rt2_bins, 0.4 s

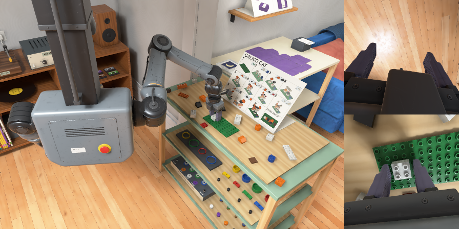R 307 -600 820, 10 -18 -98, -88 -48 0, 44. L 534 175 602, 0 0 -100, 0 -100 0, 94. Base. Camera -819 -205 1755, 77 -11 -62, -12 -99 2

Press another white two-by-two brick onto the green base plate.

0 121 117 149 131 130 114 135 128 128 128 128 128 128 0 128 128 128
